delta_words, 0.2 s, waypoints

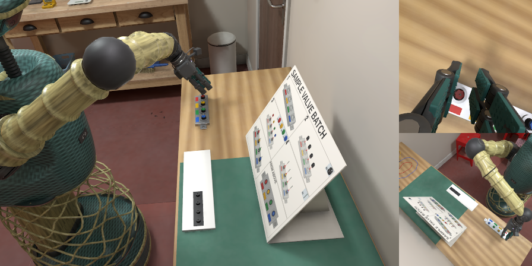R -53 694 1133, 52 85 8, 15 0 -99, 24. Base. Camera 766, -6 64 77, 99 10 0

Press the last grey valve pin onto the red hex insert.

R left 15 up 29 near 15 open 37 B500500500
